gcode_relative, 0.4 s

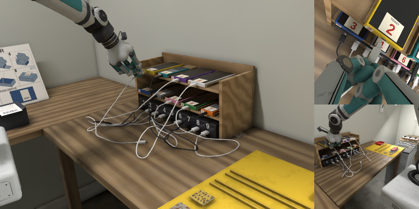R 639 231 175, 54 2 -84, -14 -98 -12, 5, tips 0 -7 145, -21 7 90, 6 9 147, 14 2 115, 9 -8 117. Base. Camera 165 -793 459, 45 83 -34, 86 -50 -7

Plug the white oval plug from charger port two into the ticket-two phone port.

G91 G1 X4.4 Y0.5 Z0.0 A-2.6 B4.0 C-2.6 S0.0
